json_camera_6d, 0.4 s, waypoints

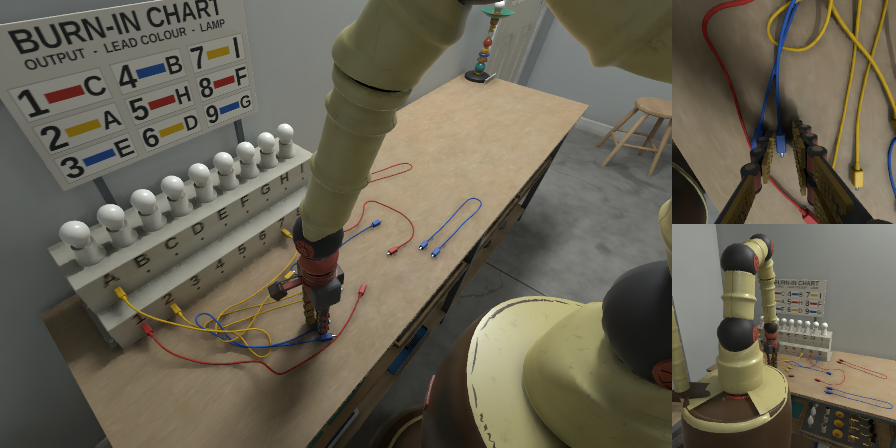R -37 212 737, -3 71 70, -47 -63 62, 23. Base. Camera 688, 2 -71 -70
{"arm": {"position": [-0.037, 0.212, 0.737], "rotation": [-0.882, 0.311, -0.354, -0.470, -0.631, 0.617], "gripper": 0.023}, "base": [0.000, 0.000, 0.000]}

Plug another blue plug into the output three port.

{"arm": {"position": [-0.036, 0.214, 0.737], "rotation": [-0.872, 0.325, -0.366, -0.489, -0.624, 0.610], "gripper": 0.000}, "base": [0.001, 0.000, 0.000]}
